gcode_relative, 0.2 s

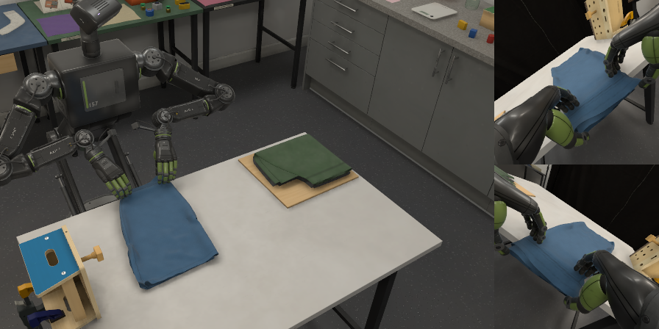R 358 -66 23, 19 21 -96, 96 16 23, 55, tips 15 12 124, 21 82 125, 4 81 125, -12 82 121, -28 84 109. L 360 79 22, 16 -22 -96, -94 26 -21, 55, tips 15 -11 124, 21 -82 125, 4 -82 125, -13 -82 121, -28 -85 109. Base. Camera 1802 -574 1315, -64 47 -62, 56 83 5

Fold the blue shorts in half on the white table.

T1 G91 G1 X-0.8 Y0.4 Z-3.3 A0.3 B-1.8 C0.2 S59.9
T1 M100 (thumb) -0.1 -1.3 0.0
T1 M100 (index) 0.0 1.3 0.0
T1 M100 (middle) 0.0 2.2 0.0
T1 M100 (ring) 0.0 0.9 0.0
T1 M100 (little) 0.0 1.3 0.8
T2 G91 G1 X-1.4 Y1.4 Z-3.4 A-0.3 B-1.9 C0.0 S60.0
T2 M100 (thumb) 0.0 1.3 0.0
T2 M100 (index) 0.0 -1.4 0.0
T2 M100 (middle) 0.0 -1.5 0.0
T2 M100 (ring) 0.0 -1.4 0.0
T2 M100 (little) -0.2 -1.5 0.0
